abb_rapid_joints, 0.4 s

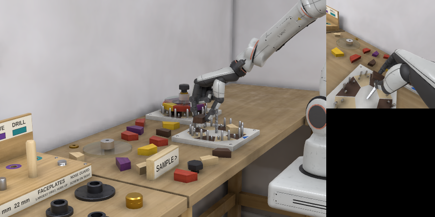R joints 26 -11 136 55 41 -87, 520 -52 77, 15 24 -96, 98 8 17, 13, tips 22 42 176, 22 87 178, 9 64 89, -15 61 80, -31 59 72. Torso joints 398. Base. Camera -291 1505 503, 52 -83 -22, -85 -53 -1
MoveAbsJ [26.4,-11.4,136.2,54.5,41.4,-87.1], vmax, fine, tool0;
g_MoveTo 12.7;
Set_thumb [21.7,41.5,176.5];
Set_index [21.8,87.5,178.1];
Set_middle [9.3,63.6,89.3];
Set_ring [-14.7,61.0,79.6];
Set_little [-31.1,59.1,72.0];
Set_torso [398.1];
Set_base [0.0,0.0,0.0];

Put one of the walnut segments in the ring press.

MoveAbsJ [26.9,-11.3,136.5,53.9,42.1,-87.9], vmax, fine, tool0;
g_MoveTo 0.0;
Set_thumb [23.4,57.5,172.4];
Set_index [24.1,72.8,173.4];
Set_middle [9.2,63.1,89.9];
Set_ring [-15.0,61.5,79.2];
Set_little [-30.4,59.0,72.0];
